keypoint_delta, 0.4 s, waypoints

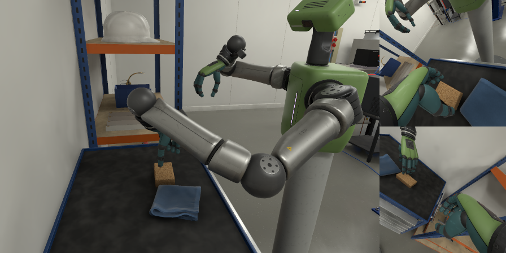R 77 230 987, -5 100 0, -97 -5 -24, 31, tips 15 24 124, 21 70 125, 4 70 125, -13 71 122, -28 73 109. L -55 360 688, 1 100 0, -42 1 -91, 80, tips 15 1 124, 21 -95 125, 4 -94 125, -13 -95 122, -28 -96 107. Camera 464, 1 35 93, 100 -3 0

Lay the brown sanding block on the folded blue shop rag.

R500500500505500501496500499t500500500i500500500m500500500r500500500l500500500 L492502516458502529542500475t500504500i500497500m500496499r500497500l500498499
